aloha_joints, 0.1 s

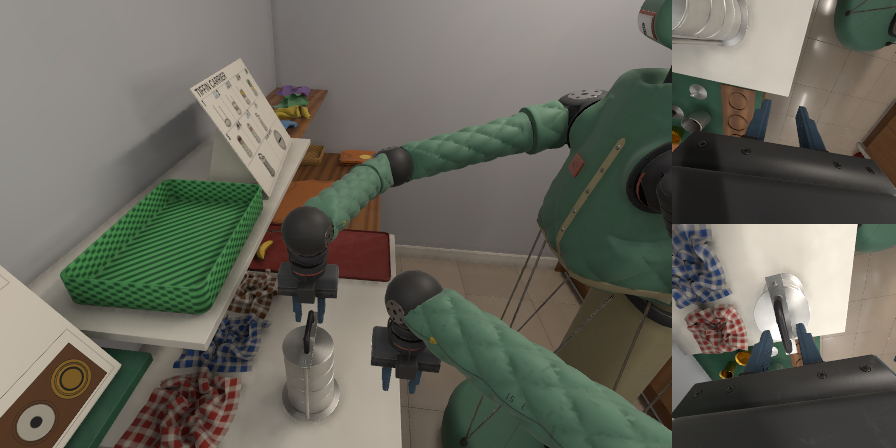R joints 74 -7 -75 72 -111 100 -18, 755 332 267, 0 0 -100, -100 -6 0, 34. L joints 55 79 -64 126 80 -87 -44, 573 440 234, 0 0 -100, -100 0 0, 36. Torso joints 785. Base. Camera 653 844 827, 9 -84 -54, -99 -12 2
[0.966, 1.378, -1.116, 2.205, 1.392, -1.522, -0.767, 0.32, 1.291, -0.116, -1.313, 1.265, -1.933, 1.742, -0.315, 0.31, 0.785, 0.000, 0.000, 0.000]

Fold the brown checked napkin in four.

[0.966, 1.373, -1.116, 2.206, 1.390, -1.525, -0.762, 0.32, 1.298, -0.050, -1.311, 1.352, -1.906, 1.758, -0.381, 0.34, 0.785, 0.000, 0.000, 0.000]
